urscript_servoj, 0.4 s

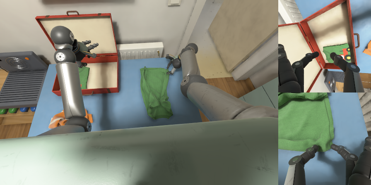R joints 43 -3 36 38 19 -78 -34, 662 -272 34, 9 37 -93, 98 -18 2, 34, tips 0 -26 145, 23 102 129, 0 25 147, -23 102 130. L joints 20 -1 5 104 -6 -104 -24, 616 252 249, 33 0 -94, -85 43 -30, 30, tips 0 25 145, 23 -103 129, 0 -23 146, -23 -103 129. Torso joints 819. Base. Head -5 64. Camera 117 -5 804, 43 -4 -90, -8 -100 0
servoj([0.7522, -0.0482, 0.6327, 0.6652, 0.3288, -1.3643, -0.5878]) # right
rq_move(187) # right
set_thumb([0.000, -0.026, 0.145]) # right
set_index([0.023, 0.102, 0.129]) # right
set_middle([0.000, 0.025, 0.147]) # right
set_ring([-0.023, 0.102, 0.130]) # right
servoj([0.3523, -0.0253, 0.0848, 1.8075, -0.1056, -1.8159, -0.4216]) # left
rq_move(194) # left
set_thumb([0.000, 0.025, 0.145]) # left
set_index([0.023, -0.103, 0.129]) # left
set_middle([0.000, -0.023, 0.146]) # left
set_ring([-0.023, -0.103, 0.129]) # left
set_torso([0.819])
set_base([0.000, 0.000, 0.0000])
set_head([-0.0828, 1.1155])

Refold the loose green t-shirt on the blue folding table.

servoj([0.7678, -0.0247, 0.6604, 0.5776, 0.2938, -1.3014, -0.5756]) # right
rq_move(186) # right
set_thumb([0.000, -0.027, 0.145]) # right
set_middle([0.000, 0.025, 0.146]) # right
set_ring([-0.023, 0.103, 0.129]) # right
servoj([0.3528, -0.0251, 0.0845, 1.8065, -0.1056, -1.8156, -0.4214]) # left
set_middle([0.000, -0.024, 0.146]) # left
set_base([0.000, 0.000, -0.0004])
